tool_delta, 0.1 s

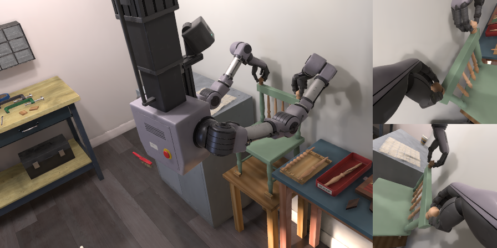R 427 831 1445, 0 100 1, -21 -1 98, 22, tips 12 30 124, 22 66 125, 5 68 126, -12 61 122, -31 62 110. L 279 831 1656, 1 100 0, -100 1 -9, 21, tips 17 -30 124, 22 -67 126, 5 -66 125, -12 -60 121, -31 -61 109. Base. Camera 1110, -9 53 84, 99 16 0

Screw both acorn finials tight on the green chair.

R501500500500500501501t499501500i500501500m500500500r499501500l500501500 L500500500500500501501t500500499i500500500m500500500r500499500l500499500 B500500500
